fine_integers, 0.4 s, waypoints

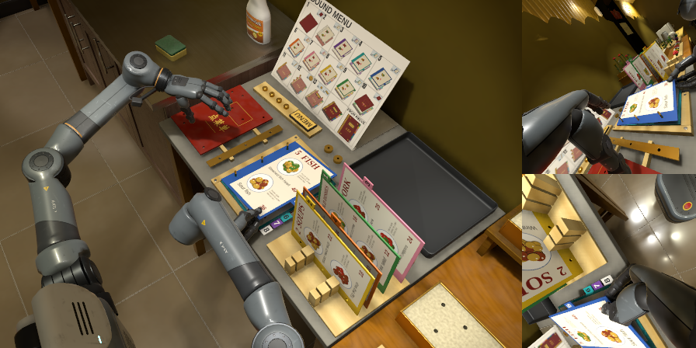R 522 231 53, 94 30 -13, -5 -24 -97, 0, tips 17 40 122, 24 54 125, 6 53 123, -13 53 120. L 535 530 145, 37 -32 -87, -65 58 -49, 96, tips 17 13 122, 29 -106 123, 6 -107 125, -18 -107 121. Base. Camera 222 -327 1042, 30 53 -79, 87 -49 -1
52226,23068,5324,-15830,9060,-10815,0,1666,4043,12249,2407,5358,12455,560,5338,12349,-1314,5308,11973,53527,53004,14477,-11723,25944,-6738,9600,1691,1265,12196,2906,-10598,12349,560,-10691,12459,-1799,-10702,12099,0,0,0

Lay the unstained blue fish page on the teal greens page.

52285,23166,4504,-17208,9965,-10471,8,2403,7574,10252,2208,3078,11163,560,4438,11913,-1332,5034,11862,53519,52964,14501,-11721,25945,-6737,9600,1684,1264,12196,2906,-10598,12349,560,-10689,12459,-1799,-10703,12099,1,0,-3
